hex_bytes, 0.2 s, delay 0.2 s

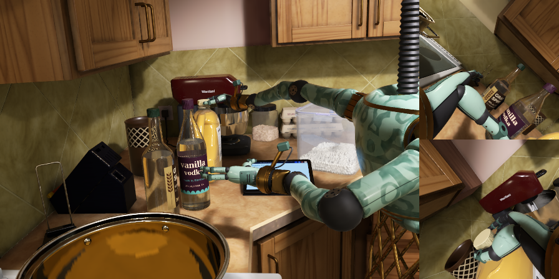R -30 251 1499, -99 10 2, 2 0 100, 32, tips 13 9 105, 12 71 106, 5 36 62. L 22 328 963, -34 0 94, 94 0 34, 81, tips 13 31 89, 18 -110 90, 4 -110 91. Camera 1448, -2 26 97, 100 7 0

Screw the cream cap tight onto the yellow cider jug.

7FE7ED7ED68680482DA768008367FB8008008008008008008017FE7FA800800800000800800800800800800800800800
